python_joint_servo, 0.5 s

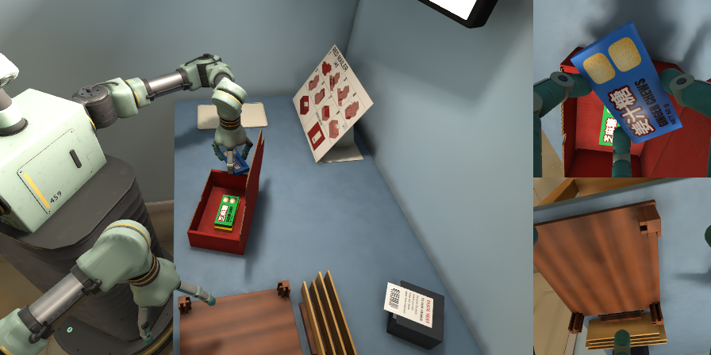R joints 102 38 -88 109 -121 107 138, 500 -146 155, 18 8 -98, 16 98 11, 142, tips 0 -82 147, 71 41 147, -70 41 147. L joints 90 61 -74 116 -131 132 60, 421 317 135, 0 0 -100, 61 79 0, 63, tips 0 43 147, 30 -19 146, -34 -20 146. Torso joints 287. Base. Camera 750 -346 870, -20 64 -74, 93 36 5
right.servo_j([1.773, 0.670, -1.530, 1.911, -2.107, 1.860, 2.403])
right.gripper.move(0.142)
right.move_thumb(0.000, -0.082, 0.147)
right.move_index(0.071, 0.041, 0.147)
right.move_middle(-0.070, 0.041, 0.147)
left.servo_j([1.572, 1.064, -1.289, 2.033, -2.291, 2.304, 1.050])
left.gripper.move(0.063)
left.move_thumb(0.000, 0.043, 0.147)
left.move_index(0.030, -0.019, 0.146)
left.move_middle(-0.034, -0.020, 0.146)
torso.move(0.287)
base.move(0.000, 0.000, 0.000)

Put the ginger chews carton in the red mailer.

right.servo_j([1.777, 0.670, -1.529, 1.910, -2.104, 1.863, 2.401])
right.move_thumb(0.000, -0.083, 0.147)
right.move_index(0.070, 0.040, 0.147)
right.move_middle(-0.070, 0.040, 0.147)
left.servo_j([1.603, 0.876, -1.346, 2.024, -2.248, 2.243, 0.861])
left.gripper.move(0.048)
left.move_thumb(0.000, 0.030, 0.145)
left.move_index(0.027, -0.009, 0.144)
left.move_middle(-0.032, -0.013, 0.145)
torso.move(0.285)
